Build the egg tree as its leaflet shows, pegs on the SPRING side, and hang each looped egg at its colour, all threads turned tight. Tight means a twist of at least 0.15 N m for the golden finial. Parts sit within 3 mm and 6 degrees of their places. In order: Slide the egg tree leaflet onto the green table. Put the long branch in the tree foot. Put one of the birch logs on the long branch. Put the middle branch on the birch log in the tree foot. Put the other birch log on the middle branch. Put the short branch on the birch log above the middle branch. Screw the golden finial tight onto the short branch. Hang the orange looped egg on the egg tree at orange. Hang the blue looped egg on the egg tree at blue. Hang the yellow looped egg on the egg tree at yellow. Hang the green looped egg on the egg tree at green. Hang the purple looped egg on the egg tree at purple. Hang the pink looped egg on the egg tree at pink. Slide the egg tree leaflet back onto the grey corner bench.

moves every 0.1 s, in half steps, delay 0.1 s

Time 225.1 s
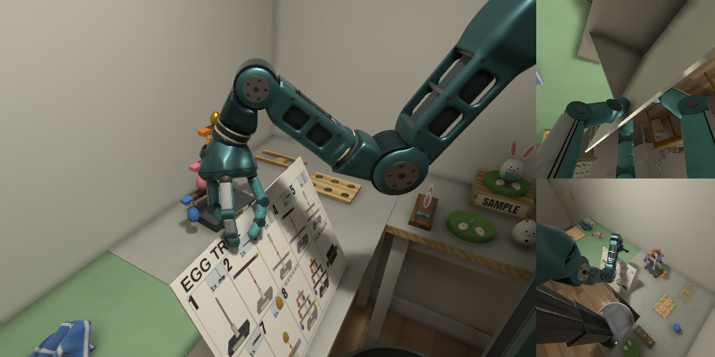C531 R487592357511589455584467456022t500497649i526515654m479512655e552567373

R536500558
R534498560
R534498560
R534500560500498500500
R534500560
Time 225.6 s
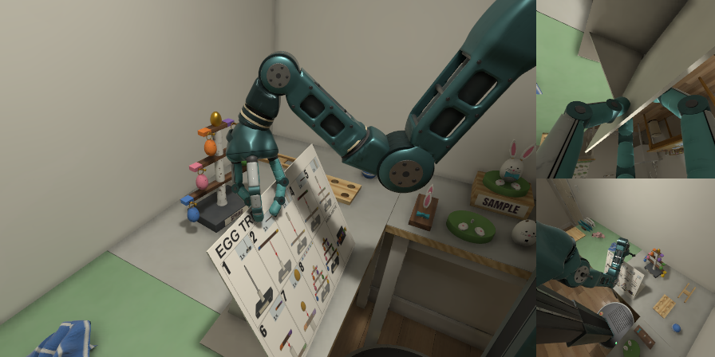C531 R497592375512589456585468457022t500497649i526515654m479512655e560570380

R534500560
R534500560
R536500558500498500500
R534498557
R530498550
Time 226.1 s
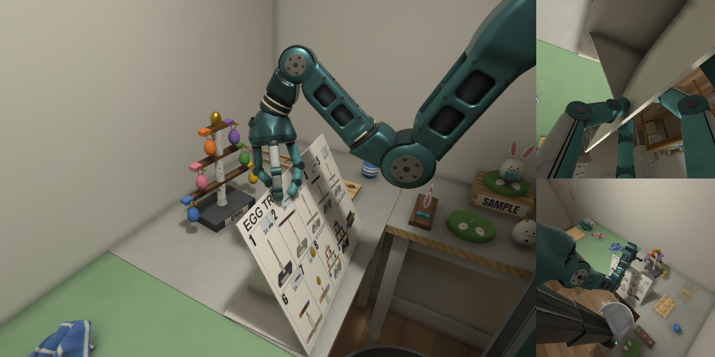C531 R507592391512589456585468458022t500497649i526515654m479512655e564571385

R523500540
R512500522
R504500507
hold
hold
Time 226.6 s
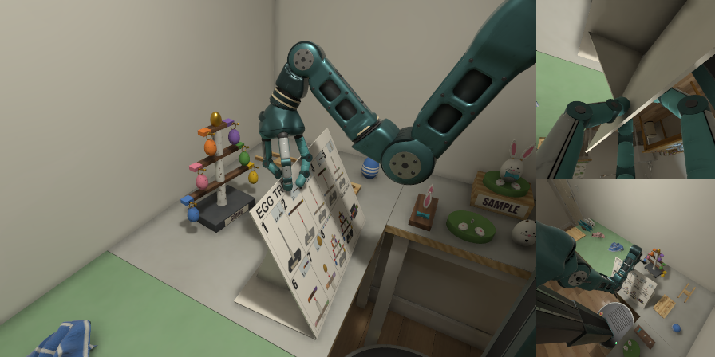C531 R510592396512589456585467458022t500497649i526515654m479512655e565571387

Rt500505497i497498499m501499499
Rt500499500i500500501m501500500
Ri501501500m499501500
Rt500499500i502501500m498501500
Rt500499500i503501500m497502500
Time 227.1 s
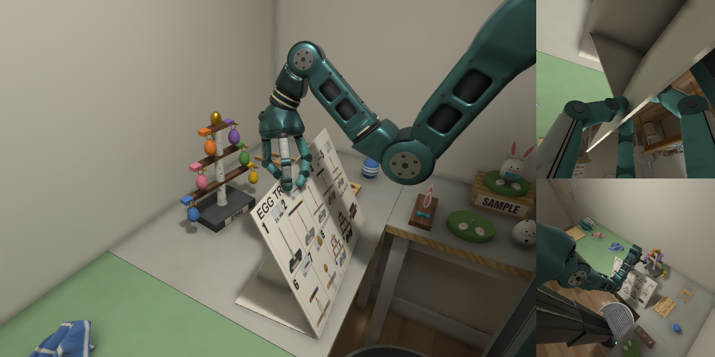C531 R510592396512589456585468458024t500494650i526515655m478513655e565571387

Rt500498500i503502500m497502500
Rt500484501i506503499m495503499
Rt500473500i508505498m492505498
Rt500473501i511507498m489506498
Rt500477501i514508499m487508499
Rt500483501i513508499m487507499
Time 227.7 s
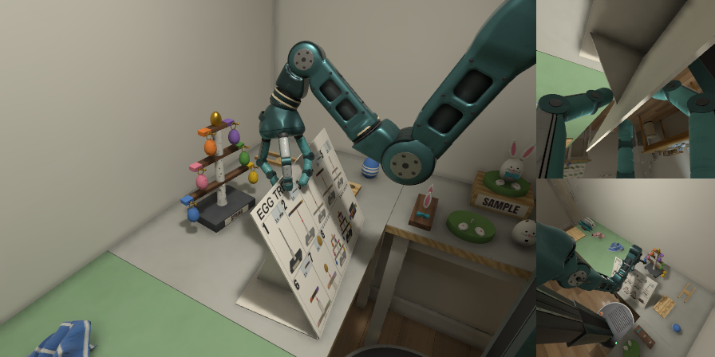C531 R510592396512589456585468458053t500470651i534520653m470517653e565571387

Ri508504500m492504500
Ri502501500m498501500
Ri498499500
Ri497498500
Ri496498500
Ri496498500
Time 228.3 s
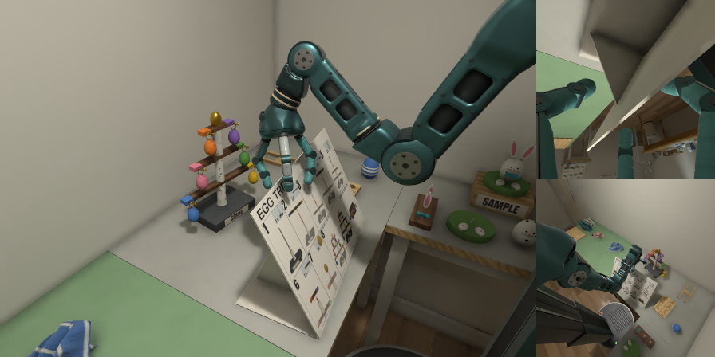C531 R510592396512589456585468458079t500454652i543525653m460523653e565571387

hold
hold
hold
R496490502
R487474502500498503500
R479460502497496506500
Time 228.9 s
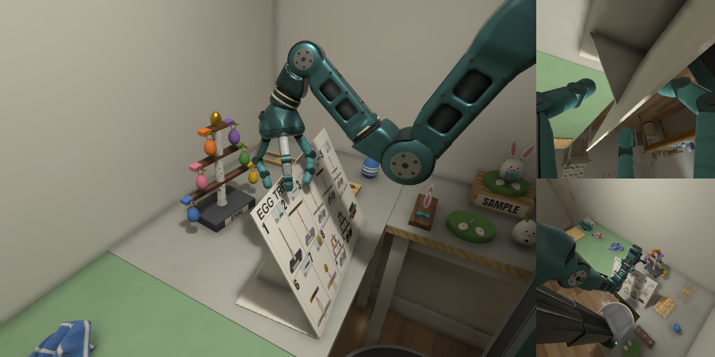C531 R509591396512589456585468458076t500454652i541524653m460523653e565571387

R473450502497496509500
R465442508496496510500
R457436514495494514500
R457442517495494514500
R466456512495494511500
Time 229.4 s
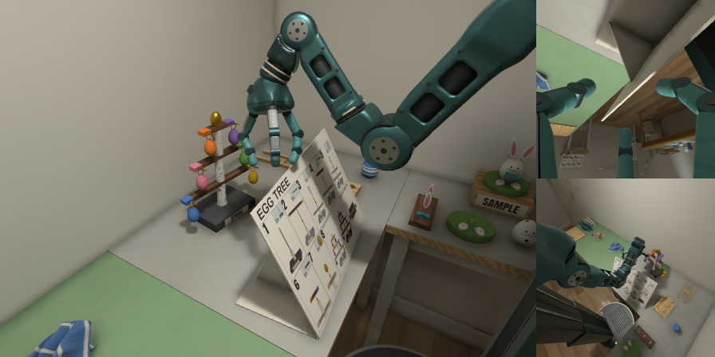C531 R501577398506589454589474463076t500454652i541524653m460523653e555566393

R479472508496496507500
hold
hold
hold
R500500500
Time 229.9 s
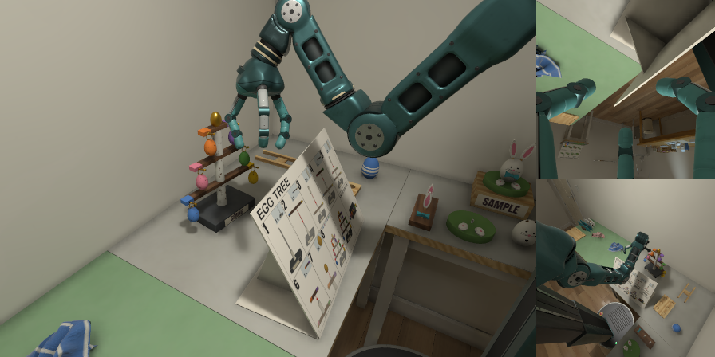C531 R496571400503587452592479466076t500454652i541524653m460523653e551562396

hold
hold
hold
hold
hold
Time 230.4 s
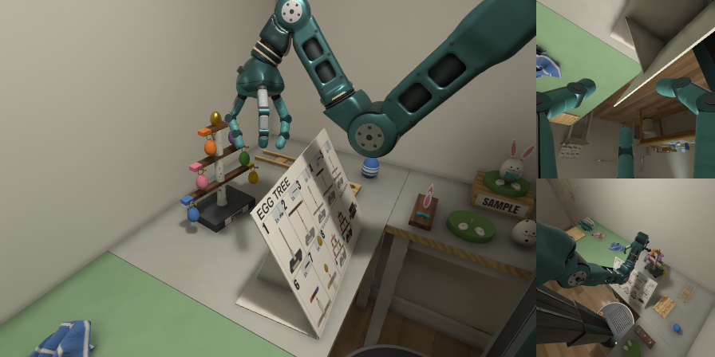C531 R496571400502588452592479466076t500454652i541524653m460523653e551562396

hold
hold
hold
hold
hold
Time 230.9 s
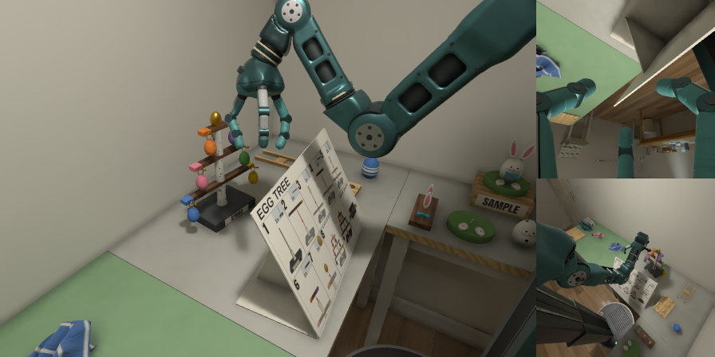C531 R496571399502588452592479466076t500454652i541524653m460523653e551562396

done
